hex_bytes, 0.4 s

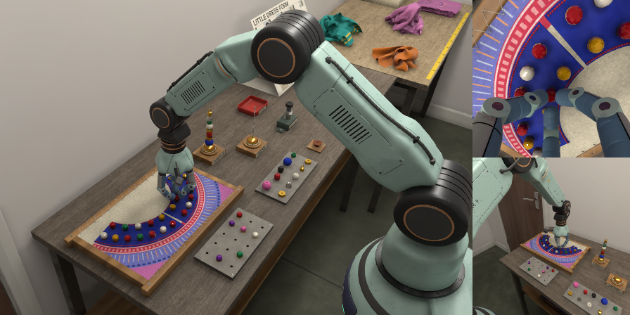R -118 787 830, 1 100 -1, -96 1 29, 11, tips 0 -13 147, 12 7 147, -12 7 147. Base. Camera 1646, 3 62 78, 100 -5 0

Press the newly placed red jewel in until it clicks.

7FF80082B800800800FFF8008418017BF7E88028447D2801800800800
